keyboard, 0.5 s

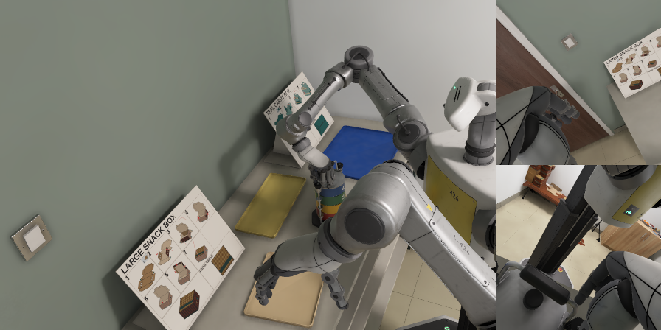R 112 994 1278, 0 100 0, 75 0 -67, 23, tips 14 21 134, 16 74 135, 7 47 80, -11 44 71. L 1 602 491, 0 100 0, 95 0 -32, 104, tips 9 10 133, 25 -112 135, 7 -113 135, -11 -113 131. Base. Camera 1995, -9 56 82, 99 15 0

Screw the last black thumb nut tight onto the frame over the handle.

R> a27 f1 w4 x6 thumb 0 -2 0
